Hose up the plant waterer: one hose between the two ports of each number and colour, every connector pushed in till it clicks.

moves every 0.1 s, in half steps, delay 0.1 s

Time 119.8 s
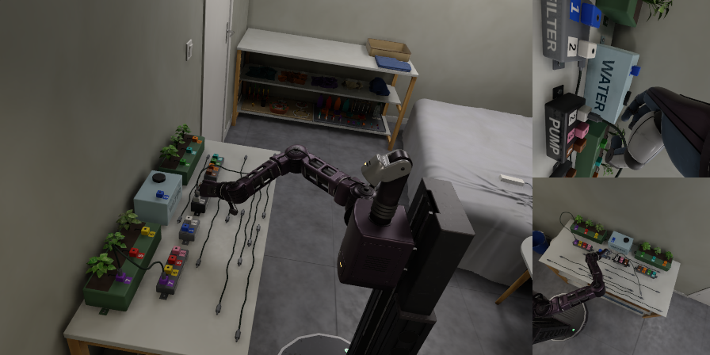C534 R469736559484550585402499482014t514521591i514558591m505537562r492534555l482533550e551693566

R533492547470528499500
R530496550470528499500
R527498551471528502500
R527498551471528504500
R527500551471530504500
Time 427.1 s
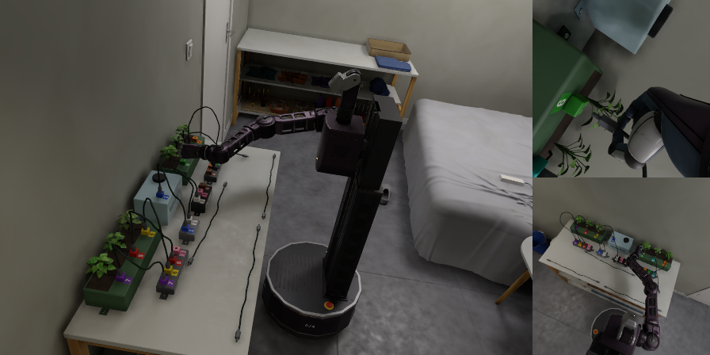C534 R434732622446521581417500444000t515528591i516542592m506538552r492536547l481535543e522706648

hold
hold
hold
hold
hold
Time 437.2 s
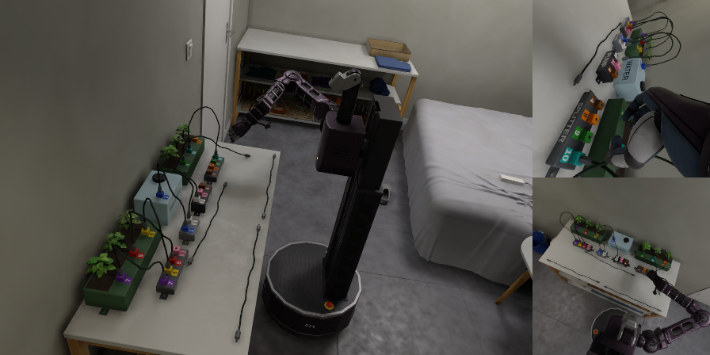C534 R487728647449584519462498407014t514521591i514558591m506537562r492534555l482533550e549677717

B497478541
B496470555
B495465566
B495463570
B496463570
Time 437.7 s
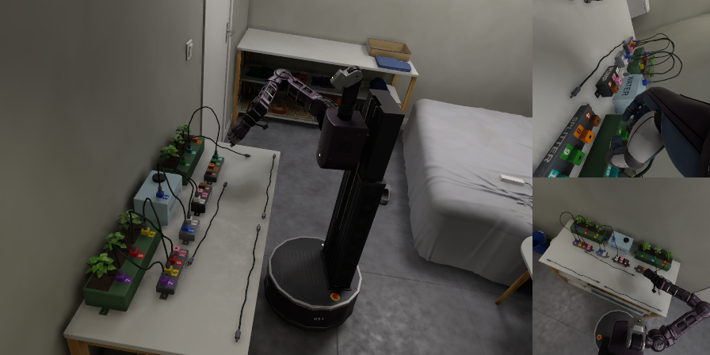C534 R486728638447584510479498402014t514521591i514558591m506537562r492534555l482533550e537677718

B496467563
B497472553
B497480539
B498489522
hold
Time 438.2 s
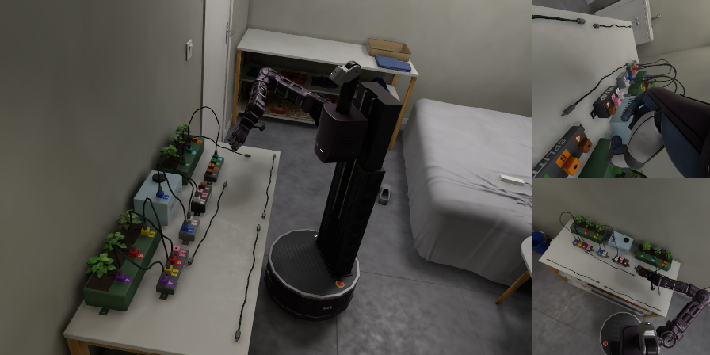C534 R487728629446584500498498400014t514521591i514558591m506537562r492534555l482533550e520677715

hold
hold
hold
hold
R504506519501492498500
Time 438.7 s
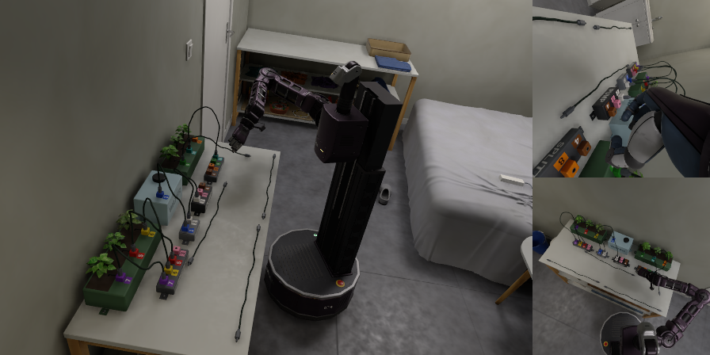C534 R487728627446584499499498400014t514521591i514558591m506537562r492534555l482533550e519677715

R506516539501482496500
R507526565501472492500
R509532583503468486500
R508534591505468482500
R508534591506470479500
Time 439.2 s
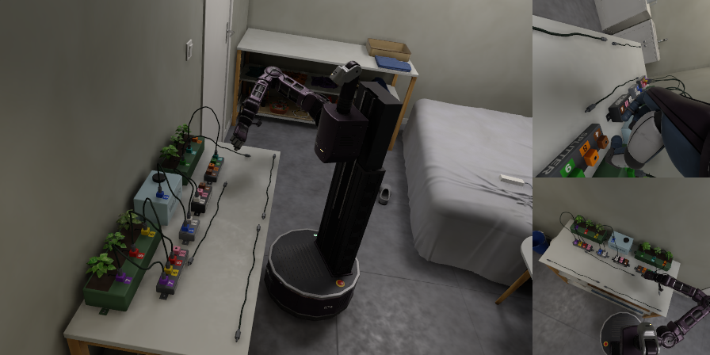C534 R489733639452587492516499401014t514521591i514558591m506537562r492534555l482533550e526678726

R508536589508472475500
R509536587509474471500
R512536584512478468500
R515536579515482467500
R519540567517486466500
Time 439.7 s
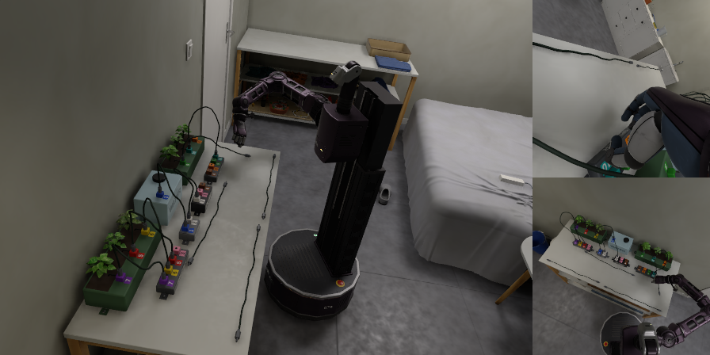C534 R492744664477597490539499408014t514521591i514558591m506537562r492534555l482533550e534687736

R525544557517488466500
R527540541516492470500e487506489
R524532526513494477500e489498489
R518524514510498485500e492500493
R512516507508500490500
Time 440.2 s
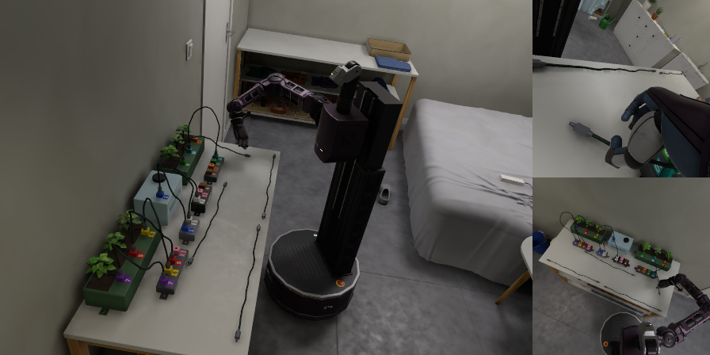C534 R498754677503600501546499411014t514521591i514558591m506537562r492534555l482533550e532689735

R507508503505500493500
hold
hold
hold
R506518500499498502500
R511538504
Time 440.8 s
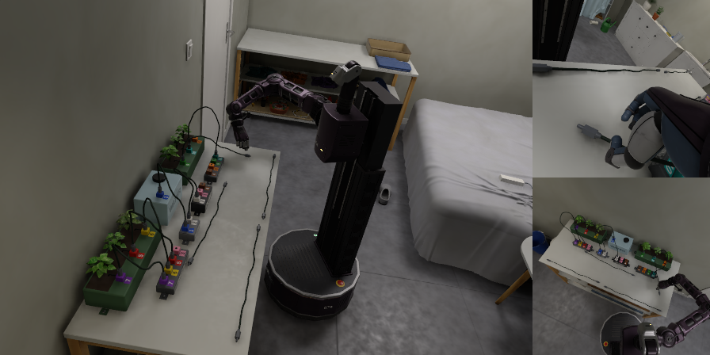C534 R499755677507600503546500411014t514521591i514558591m506537562r492534555l482533550e531689734

R513550505501500503500
R510548502
R506538500
R503526499
hold
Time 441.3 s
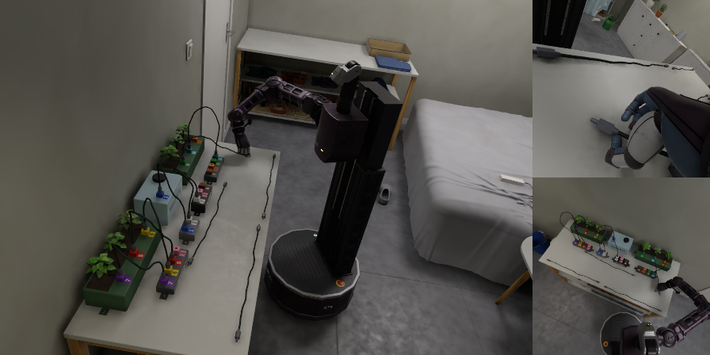C534 R501765678506600504546501411014t514521591i514558591m506537562r492534555l482533550e531694734

R501504498
hold
hold
hold
Rt501504500i501495500
hold
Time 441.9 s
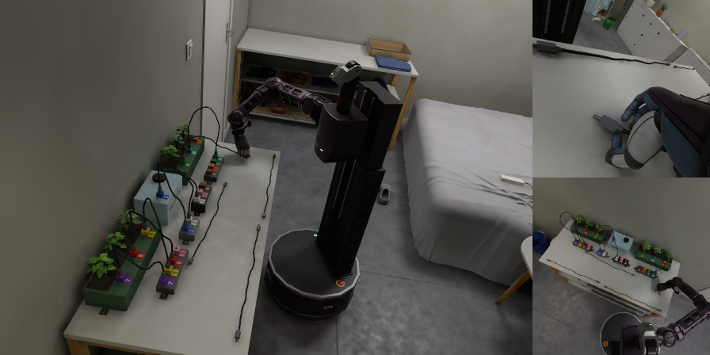C534 R501768678506600504546501411014t514521591i514558591m506537562r492534555l482533550e531694734

hold
Rt500503500i500495500
Ri500495500
Rt499498500i500495500
Rt500496500i501495500
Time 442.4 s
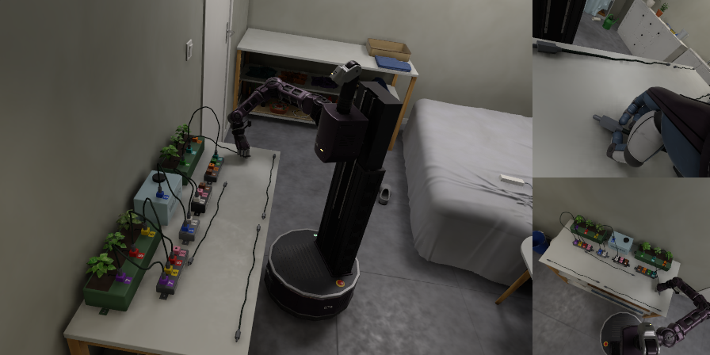C534 R501767678505600504546501411005t515526591i515551592m506537562r492534555l482533550e531694734

Rt500496500i501495500
Ri501495500
Rt500501500i500499500
Rt500507498i500497497m500500499r500500499
Rt500505500i500496499m500500501r499500500
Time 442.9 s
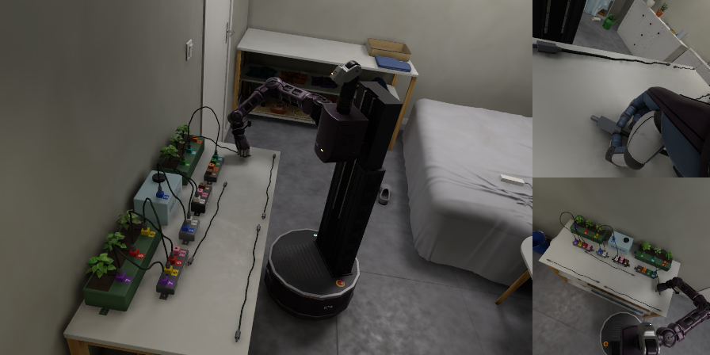C534 R501767678505600504546501411005t514523591i516544592m506537562r492534555l482533550e531694734

Rt500505500r499500500
Rt501504499i501497499m499500500
Rt501512494i502490493m500500498r500500498l500500498
Rt502519490i503485489m500500497l501500498
R501488498t502518490i503485489r501500497
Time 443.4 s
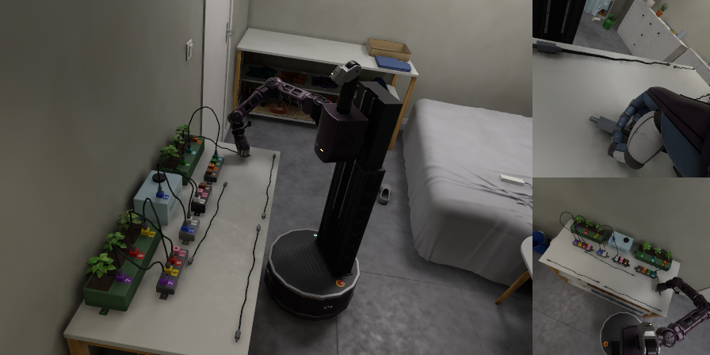C534 R501767678506600504546501411000t515527590i517542591m505537561r491534554l482533549e531694734

R501472498i503485489m500500497l501501498
R500460496498502506500r500500498
R497456492494508510500m500500497r500500498l500500498
R492454488491512518500m500500497r500500498l500500498e529484524
R489454485488518525500t502517491r500500498e534484528
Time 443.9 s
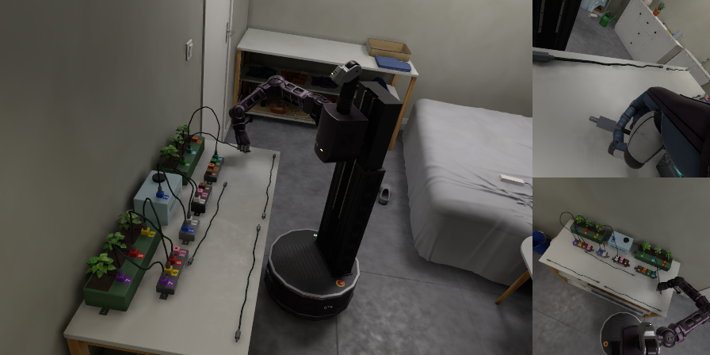C534 R500760677501600501543500410000t515528590i516542591m505537557r492533551l482533546e533692736

R486456480488520530500
R483460472488522532500m500500498r500500498l500501498
R479468466490522532500
R475474460490522532500
R475478458491522533500t502517490m500501498r500501499l500501499
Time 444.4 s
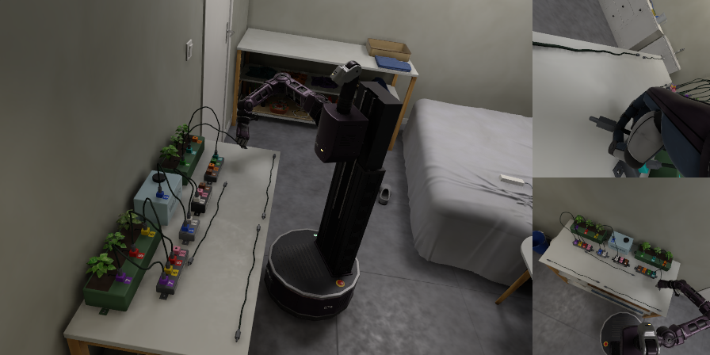C534 R495751672477597494528501404000t515528590i516542591m506537554r492533549l482534544e540690742

R476482456493522534500
R476482456495520535500
R476484456495520535500
R477484455498522533500r499501499
R477484455498522533500
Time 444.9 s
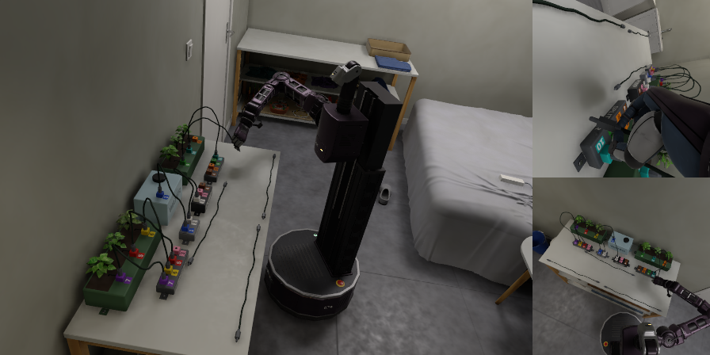C534 R488745662448585496509501400000t515528590i516542591m506538552r492534548l482535543e539688741

R473482453499522536500
R472482455501522537500
R472482455502522535500
R472482455502522535500
R468488460503522536500
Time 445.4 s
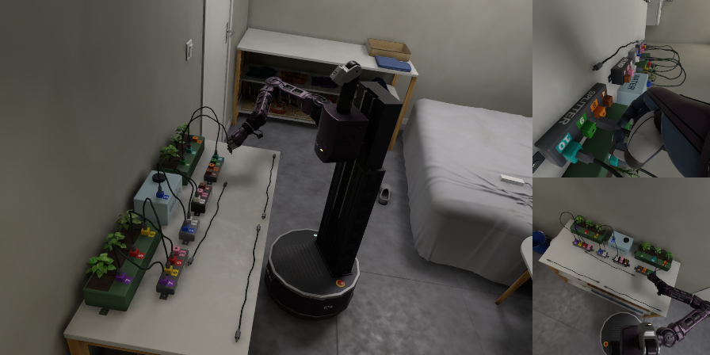C534 R480740650424565510488501401000t515528590i516542591m506538552r491535547l482535543e530693733

R464496467506522534500
R460504480508522535500e464528448
R460514493509520533500e474526458
R466518504508518529500e484528470
R474518507507514522500
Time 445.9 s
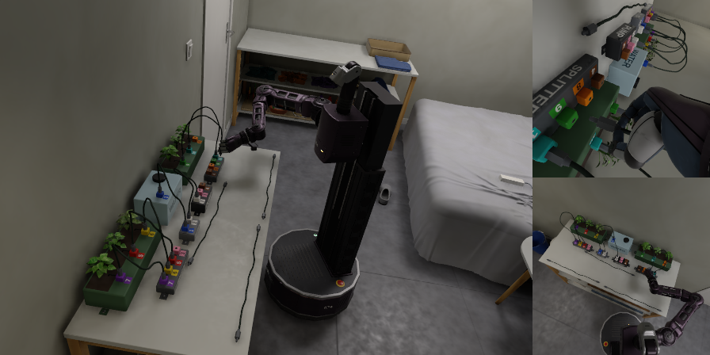C534 R470740645412540528470500405000t515528590i516542591m506538552r491535547l482535543e520700719

R483514506507510516500
R490508505505506510500
R495504502504504506500
R500500500501502503500
hold
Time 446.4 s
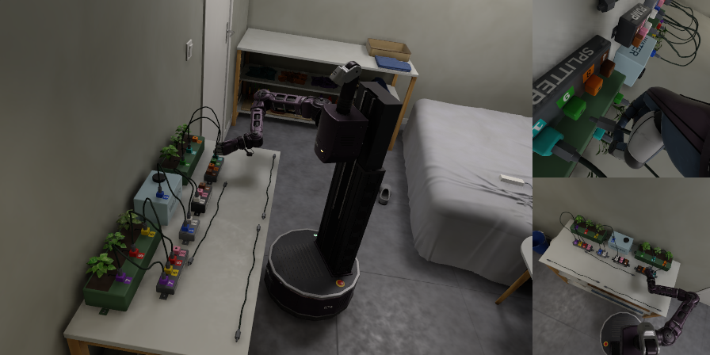C534 R466743647411529535463500407000t515528590i516542591m506538552r491535547l482535543e518705716

hold
R496502500491500495500
R490504503485500490500
R490506505481500488500
R492506503482500491500
R493506502488500493500
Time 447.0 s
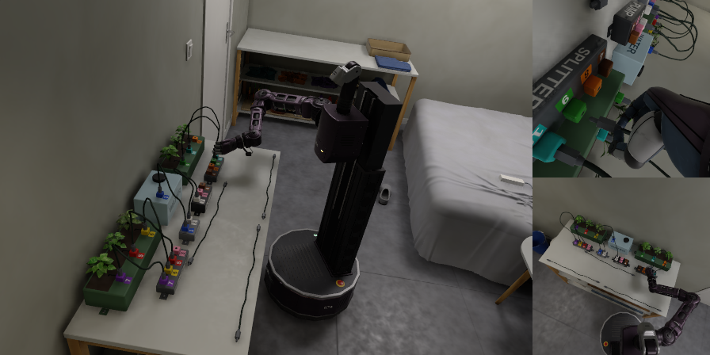C534 R464744647413537532463494407000t515528590i516542591m506538552r491535547l482535543e519705717

R496506500491500495500
hold
hold
hold
R501500498502498501500
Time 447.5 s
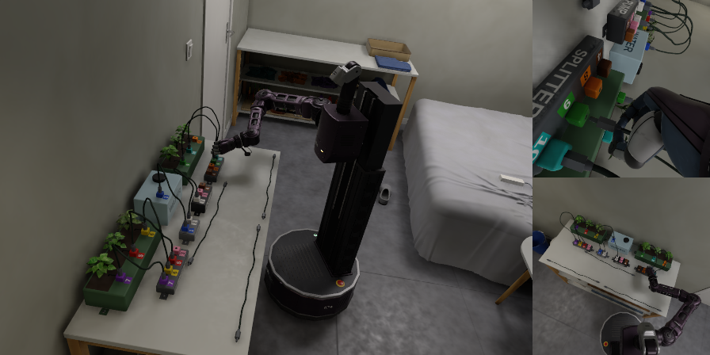C534 R463745648414542530463489408000t515528590i516542591m506538552r491535547l482535543e520706719

R501502498
R501506498
R503508499
R503510499
R503512499
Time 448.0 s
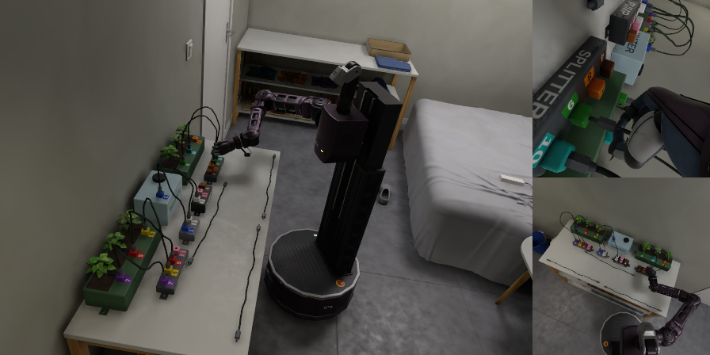C534 R463747647414542529463489408000t515528590i516542591m506538552r491535547l482535543e520706718

R503512497
R503514499
R500514500
hold
hold
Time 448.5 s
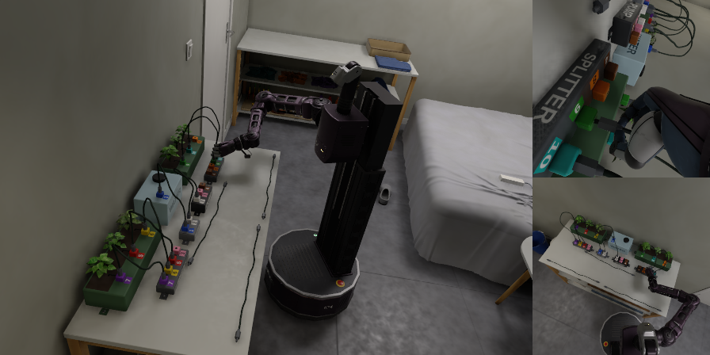C534 R463748647414542529464489408000t514529589i516543591m506538552r491535547l482535543e520708718

hold
R501512503
R500518504
R500522504
R500524504
R501526503
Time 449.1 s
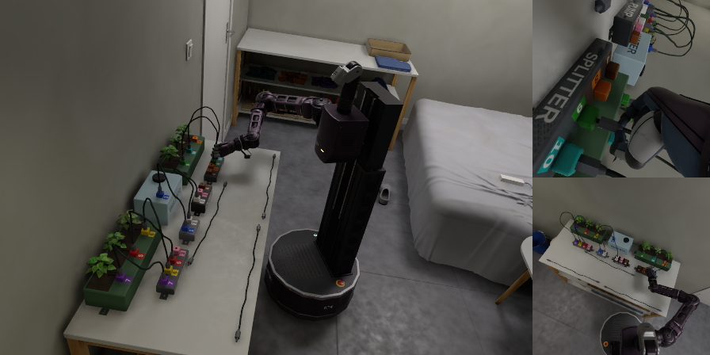C534 R463749648414541529464489408000t513529589i516543591m506538552r491535547l482535543e520708718

R501530503
R501530503
R501526503
hold
hold
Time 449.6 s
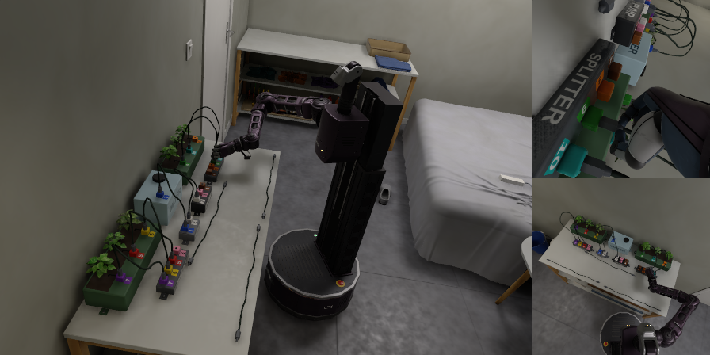C534 R463750648413541529464488408000t513530589i516543591m506538552r491535547l482535543e521709718

R500514500e497494497
R501504498
R501498498
R501494498503500499500
hold
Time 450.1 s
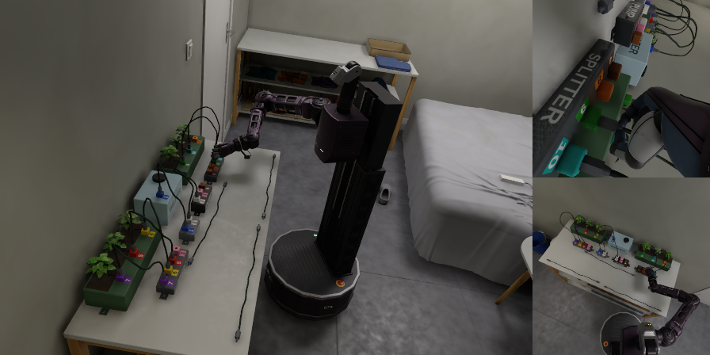C534 R463750648414542529463489408000t514530589i516543591m506538552r491535547l482535543e520708718

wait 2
Rt503514493i503487491m500500501r500501500
Rt502505497i501497496m500499504r500500503l500500501
Rt501496501i499510500m500500505r500499506l500499504
Rt500492501i498515500m500499505r500499505l501498504
Rt499491502i498515501m500500505l500499503
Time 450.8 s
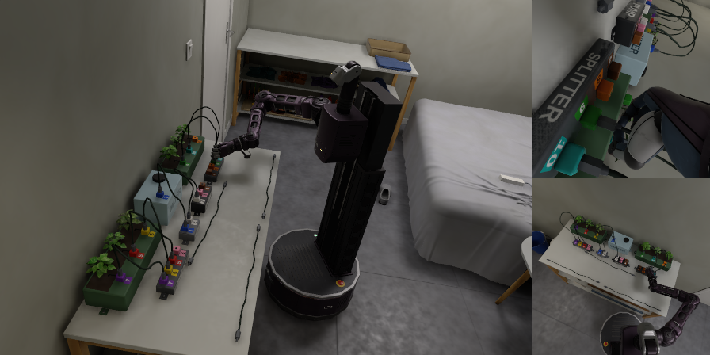C534 R463750648414542529463490408002t515528590i516547590m506537556r491534551l482534545e520707718

Rt499493501i498509501m500500505r500500502l500500502
R503500499t500498500i500503500m500500504l500500501
Rr500500502l500500501
R510496497i500499500r500500502l500500501
R521492491l500500501
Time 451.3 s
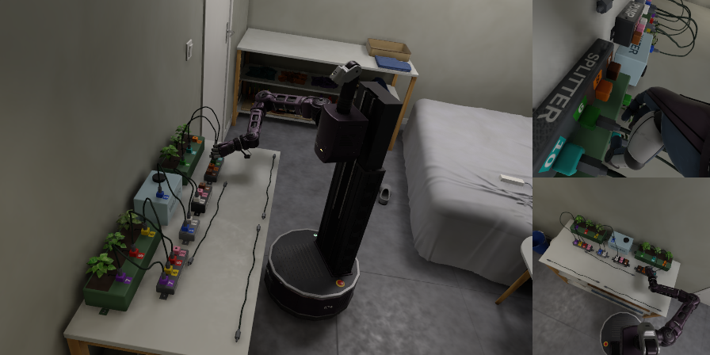C534 R463749648414542529463490408014t514521590i514559591m506537562r491534554l482534548e520707718

R533486487499500497500
R540478485498502493500l501500501
R545464483495506485500
R551452479489510472500
R558452471486512465500l500499501
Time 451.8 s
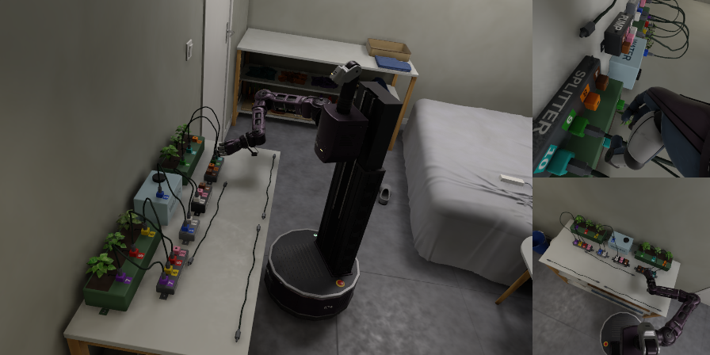C534 R472744645419549530460490409014t514521590i514558591m506537562r491534555l482534549e519706717

R562462462486512465500e477460470
R557476458487512467500e472444455
R545488462489510474500e474438456
R530496473491506484500
R514500486497502492500
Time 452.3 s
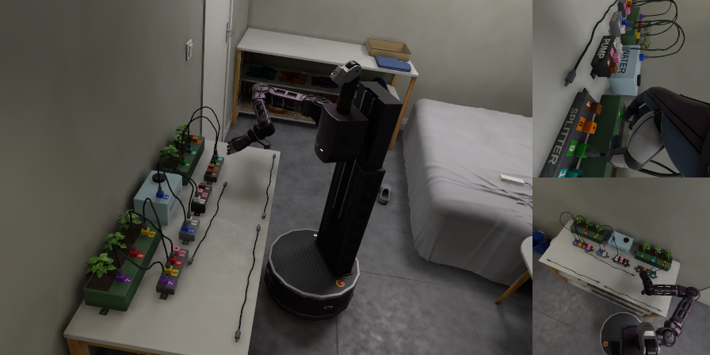C534 R486738636438572530449492414014t514521590i514558591m506537562r491534555l482533550e514694709

Re498488493
hold
hold
hold
R502498501 B499505495
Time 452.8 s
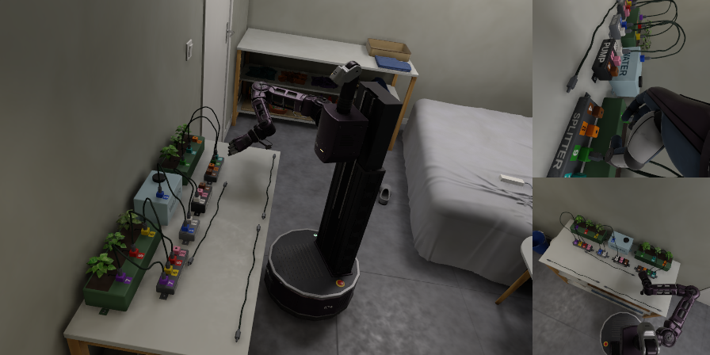C534 R487738635440574530449492414014t514521590i514558591m506537562r491534555l482533550e513691707

B498514487
R503498497 B497525478
B496534470
B495544461
B495552453
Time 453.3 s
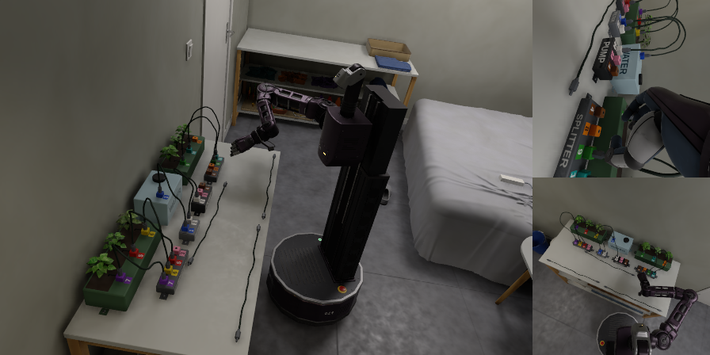C534 R490738634441574533444492417014t514521590i514558591m506537562r491534555l482533550e520691704

B494558447
B494563443
B494567439
B494571436
B494571435
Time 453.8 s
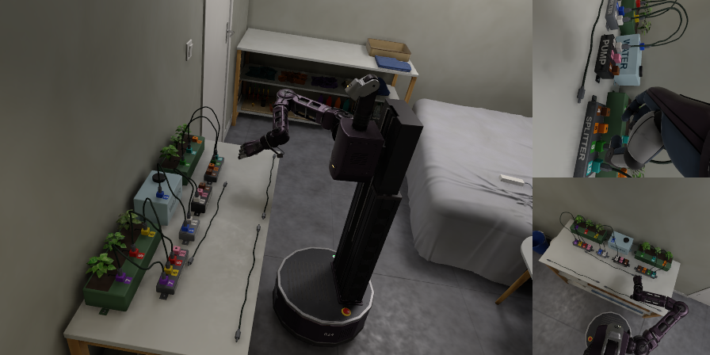C534 R501738628450574545428492431014t514521590i514558591m506537562r491534555l482533550e544691692

B494571436
B494568438
B494565441
B494560446
B494554451
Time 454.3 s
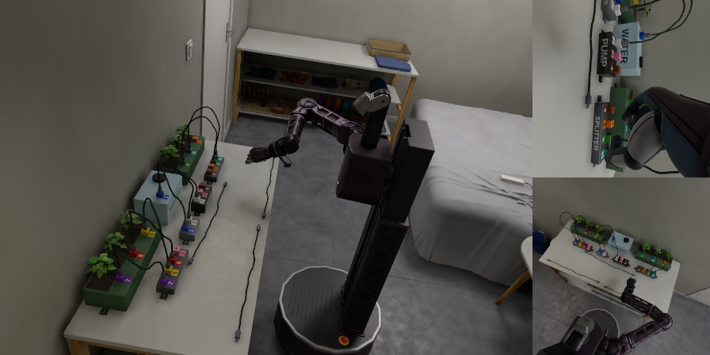C534 R510738620460574554415492447014t514521590i514558591m506537562r491534555l482533550e567691672

B495545459
B496536467
B497527475
B498517484
B499508493
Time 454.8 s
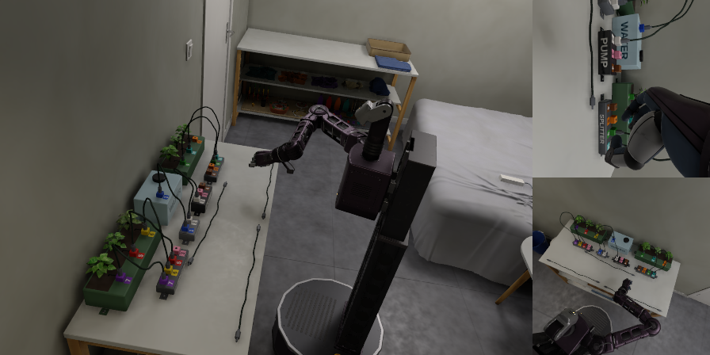C534 R516738614468574559408492460014t514521590i514558591m506537562r491534555l482533550e580691658

hold
hold
hold
hold
hold
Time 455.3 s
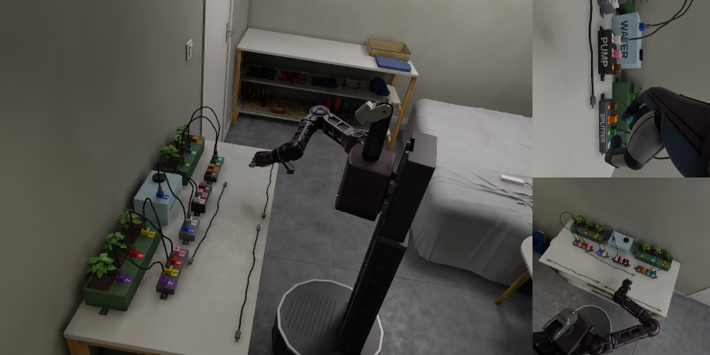C534 R516738614469574559408492461014t514521590i514558591m506537562r491534555l482533550e580691656

R502500490493502497500e497490497
R502504484486506492500e491478495
R503506475476510489500e490470494
R505508470469512486500e490470492
R507508466465514486500e491474490
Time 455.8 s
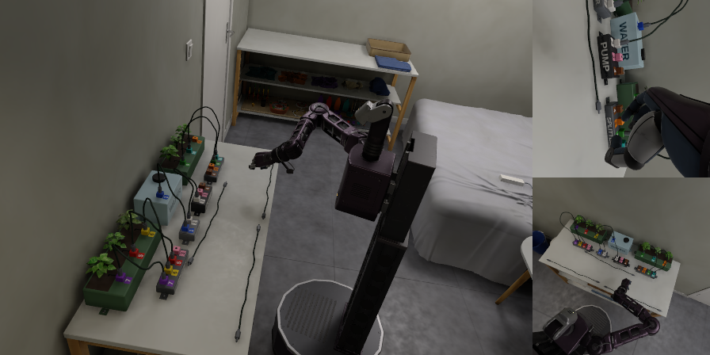C534 R517739610475582551406493466014t514521590i514558591m506537562r491534555l482533550e579688655

R507508466465514486500e494480493
R506508468466512489500e496492494
R504508467466512489500
R506510468463514490500
R507510466463514490500
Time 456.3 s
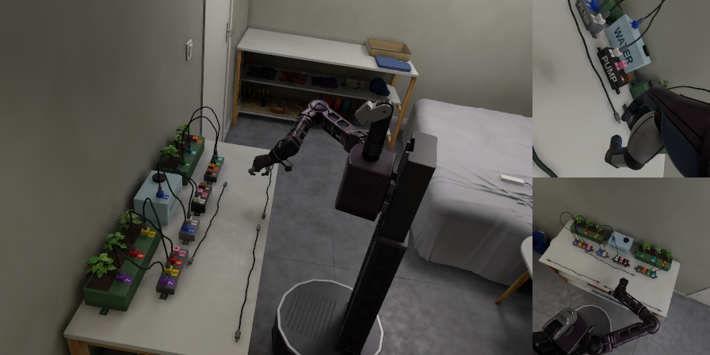C534 R518742601490596525402495479014t514521590i514558591m506537562r491534555l482533550e577684653

R506510468464514493500
R506508468464514493500
R506510468464514494500
R506510468464514494500
R506510468463514496500
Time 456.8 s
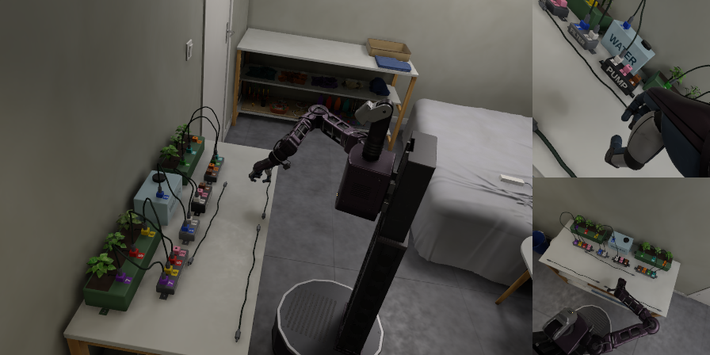C534 R520745593498600494400497493014t514521590i514558591m506537562r491534555l482533550e578690655

R508510469463514496500
R509512467464514499500
R510514468464514499500
R513518460468512500500
R517526455474510501500
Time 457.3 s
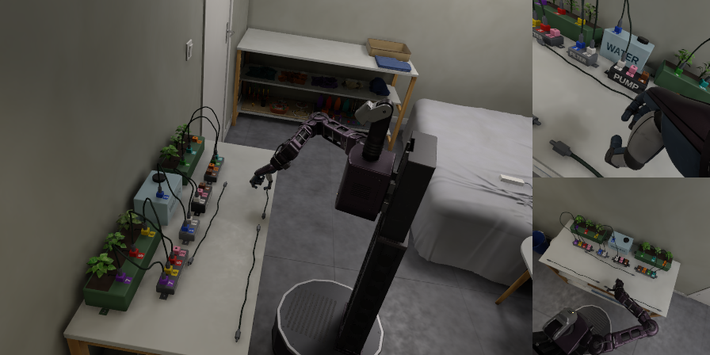C534 R522747585498594466400499505014t514521590i514558591m506537562r491534555l482533550e581699656

R523536451485506501500
R525540456
R524534466
R517524479
R509512488
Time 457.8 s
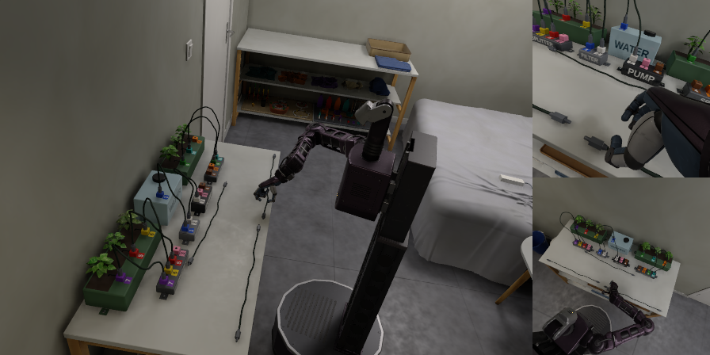C534 R527756574495589455400500510014t514521590i514558591m506537562r491534555l482533550e580711654

hold
hold
R501500498
hold
hold
hold
R501502498
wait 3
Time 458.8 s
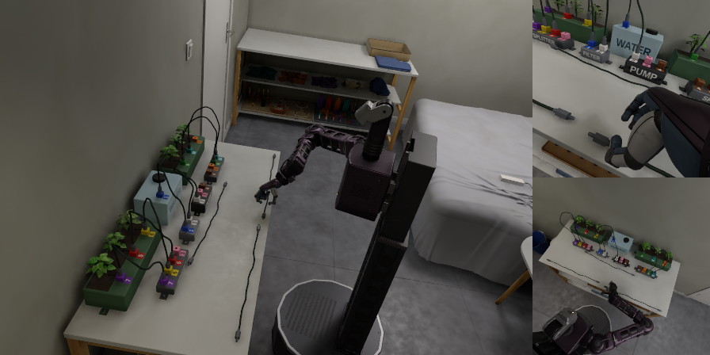C534 R528757573495589455400500510014t514521590i514558591m506537562r491534555l482533550e580713653

R500520494500502500500
R499540491
R500552489
R500550494
R500540496
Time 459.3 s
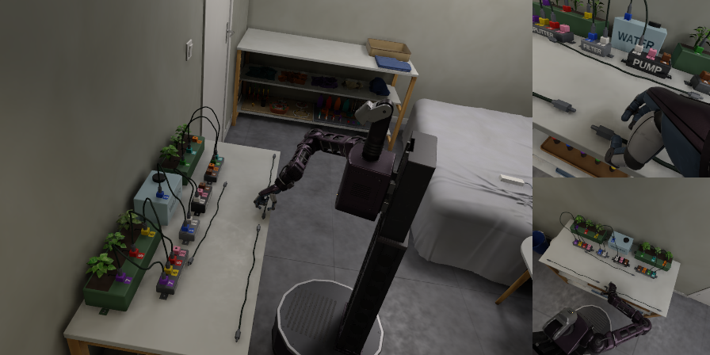C534 R528765572495589455401500510014t514521590i514558591m506537562r491534555l482533550e580718651

R501526498e500510496
R501514498
hold
hold
Rt500505500i500495500
hold
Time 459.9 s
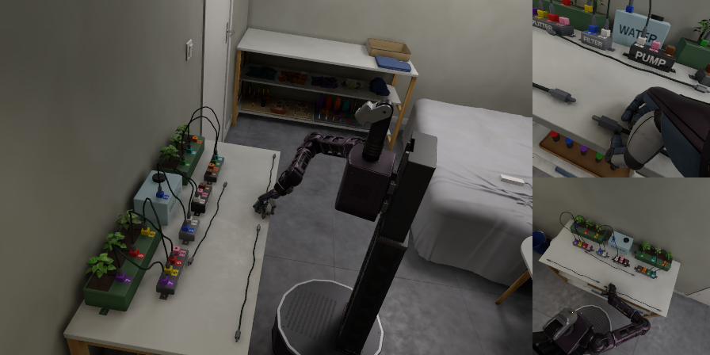C534 R528770572495589455401500511013t514521590i514558591m506537562r491534555l482533550e581721650

hold
Ri501496500
Ri501496500
Rt499501500i500496500
Rt499502500i500496500
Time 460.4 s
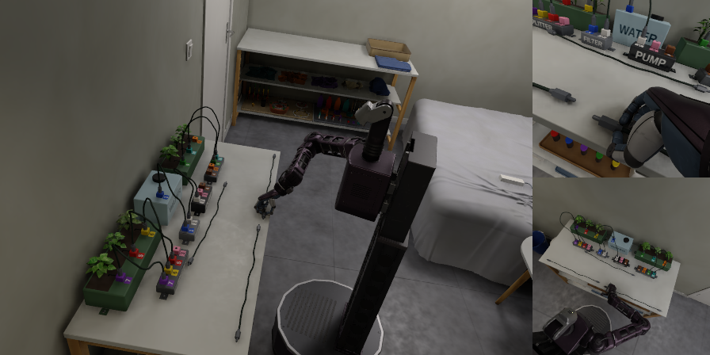C534 R528770572495589455401500511005t515526590i515551591m506537562r491534555l482533550e581721650

Rt499503501i500496501
Rt500503501i501496501
Rt500504500i501495500
Rt500500499i500499499
Rt500507497i501493496m500500499r500500499l501500499
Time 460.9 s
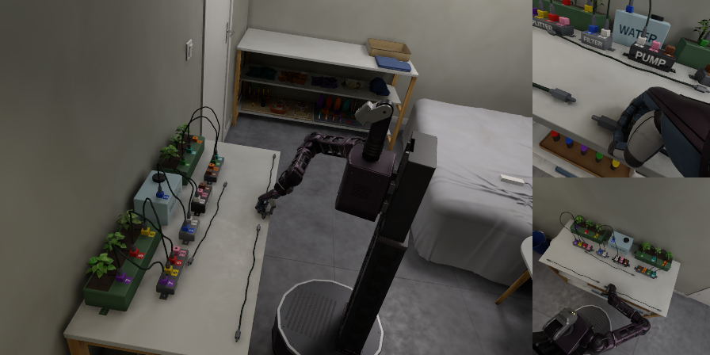C534 R528770572495589455401500511001t515528591i516546592m506537562r491534555l482533550e581721650

Rt501513493i502487491m500500497r500500497l501500498
Rt502515492i503486491
R501496498t501509496i502491495m500500497l501500498
R499482497t500507497i501493496m500500497r500500498l501500498
R496466499503500499500r500500498
